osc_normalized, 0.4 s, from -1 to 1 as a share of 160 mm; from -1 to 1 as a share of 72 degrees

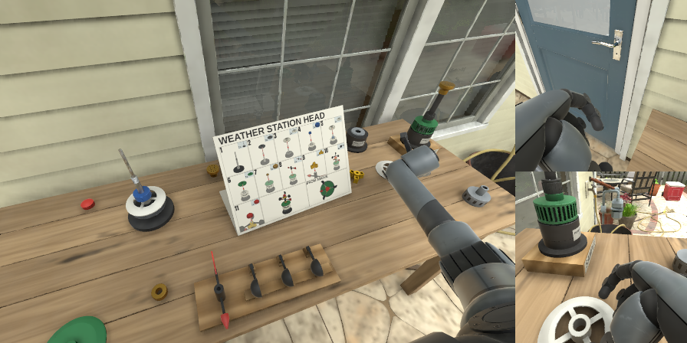R 584 -707 798, 56 0 -83, -12 -99 -8, 36, tips 17 11 113, 27 82 114, 6 43 75, -13 40 66. L 395 656 1085, 40 -41 -82, -61 -79 10, 24, tips 17 -18 107, 26 -74 109, 6 -43 75, -13 -40 67. Base. Head -17 44. Camera 128 -24 1402, 69 -21 -70, -29 -96 0

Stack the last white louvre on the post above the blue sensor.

[0.120, -0.003, -0.107, -0.002, -0.007, 0.000, 0.42, 0.005, 0.033, -0.026, -0.003, -0.037, -0.036, 0.000, 0.000, 0.000, 0.000, 0.000, 0.000, 0.000, 0.000, 0.000, 0.000, 0.000, 0.000, 0.50, 0.000, 0.000, 0.000, 0.000, 0.000, 0.000, 0.000, 0.000, 0.000, 0.000, 0.000, 0.000, 0.000, 0.000, 0.000, 0.000, 0.000]
